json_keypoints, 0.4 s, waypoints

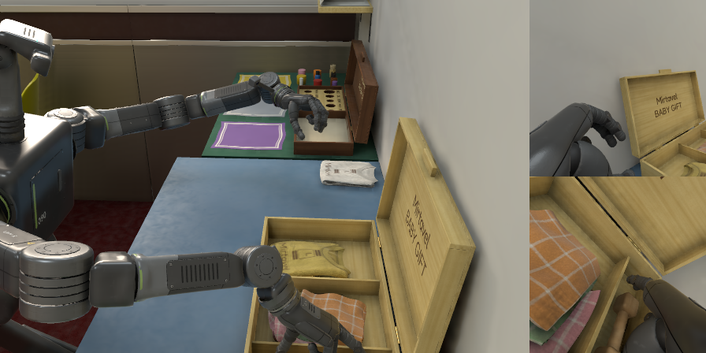R 698 -283 839, 0 -17 -99, 100 0 0, 96, tips 13 -23 118, 24 134 107, 4 138 115, -10 40 66, -21 39 60. L 679 317 1030, 22 -74 -63, -79 25 -57, 37, tips 15 -21 124, 24 -73 125, 6 -73 125, -10 -41 66, -21 -39 60. Base. Camera 671 -940 1561, -8 88 -47, 100 8 -1
{"right": {"points": [698.5, -263.0, 957.4, 640.3, -283.4, 839.3, 756.3, -283.3, 839.1], "thumb": [12.8, -23.4, 118.3], "index": [24.3, 134.1, 107.2], "middle": [3.8, 138.2, 114.5], "ring": [-9.7, 40.5, 66.0], "little": [-21.0, 39.4, 59.6]}, "left": {"points": [652.7, 406.2, 1106.2, 657.1, 324.4, 1014.1, 701.7, 310.4, 1046.1], "thumb": [15.4, -21.2, 124.0], "index": [23.7, -72.8, 125.3], "middle": [6.4, -72.9, 124.8], "ring": [-9.7, -40.5, 65.8], "little": [-21.3, -39.2, 59.6]}, "base": [0.0, 0.0, 0.000]}

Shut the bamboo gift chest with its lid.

{"right": {"points": [697.9, -261.9, 979.5, 639.6, -282.3, 861.3, 755.6, -282.2, 861.1], "thumb": [12.4, -26.4, 116.9], "index": [24.5, 134.5, 106.6], "middle": [4.0, 138.7, 114.7], "ring": [-9.7, 40.0, 66.4], "little": [-20.7, 39.4, 59.7]}, "left": {"points": [652.7, 406.5, 1106.1, 657.1, 324.7, 1014.0, 701.7, 310.6, 1046.0], "thumb": [15.3, -20.4, 124.0], "index": [23.4, -73.6, 125.3], "ring": [-9.7, -39.9, 66.3], "little": [-21.6, -39.5, 59.1]}, "base": [-0.1, 0.3, 0.000]}
